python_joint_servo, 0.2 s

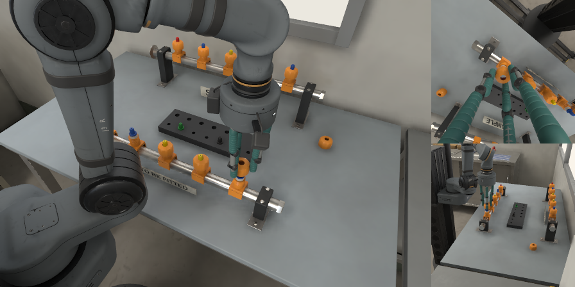R joints 33 13 -2 113 -23 82 -145, 371 -267 145, 0 1 -100, -97 25 0, 36. Torso joints 676. Base. Camera -3 -379 600, 64 30 -71, 43 -90 1
arm.servo_j([0.574, 0.224, -0.031, 1.970, -0.403, 1.428, -2.526])
arm.gripper.move(0.036)
torso.move(0.676)
base.move(0.000, 0.000, 0.000)

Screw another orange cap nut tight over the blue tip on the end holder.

arm.servo_j([0.570, 0.231, -0.018, 2.022, -0.374, 1.346, -2.506])
arm.gripper.move(0.033)
